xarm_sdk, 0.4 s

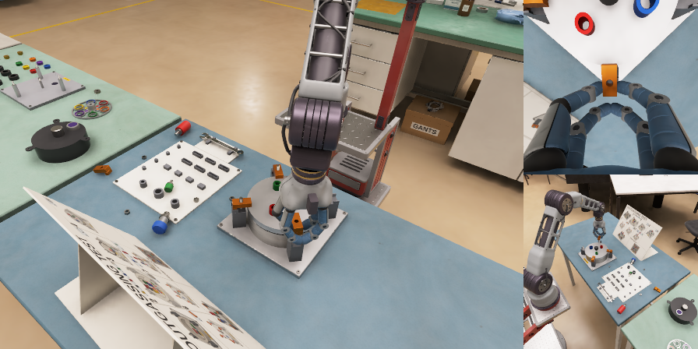R 843 260 118, 0 0 -100, -71 70 -1, 14, tips 18 -16 146, 18 14 146, -18 5 145, -18 -5 145. Base. Camera 1277 475 665, -62 -45 -64, -60 80 2
arm.set_servo_cartesian([843.3, 260.4, 118.2, -179.7, 0.0, -134.8])
arm.set_gripper_position(95)
arm.move_thumb(18.3, -15.8, 146.1)
arm.move_index(18.4, 14.4, 145.5)
arm.move_middle(-18.4, 5.0, 145.1)
arm.move_ring(-18.4, -5.2, 145.1)
base.move(0.0, 0.0, 0.0)

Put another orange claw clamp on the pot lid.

arm.set_servo_cartesian([842.3, 261.0, 110.2, -179.5, -0.5, -134.8])
arm.set_gripper_position(2)
arm.move_thumb(18.3, -0.4, 139.8)
arm.move_index(18.4, -8.8, 134.8)
arm.move_middle(-18.4, -16.1, 132.8)
arm.move_ring(-18.4, 15.9, 132.8)
base.move(0.1, 0.2, 0.0)
